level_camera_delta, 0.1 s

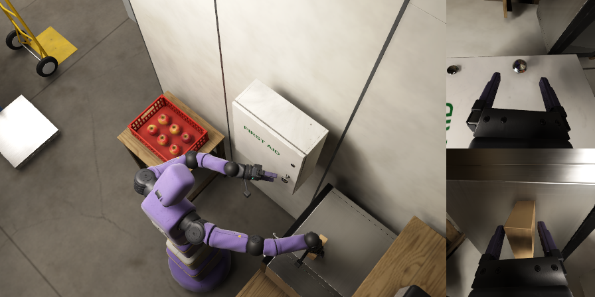R 285 1876 319, 20 98 -7, -79 20 58, 57. L 109 1733 608, 97 16 -18, -14 98 12, 68. Camera 1934, -5 92 40, 100 6 0

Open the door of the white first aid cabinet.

R500500500500501500497 L500500500
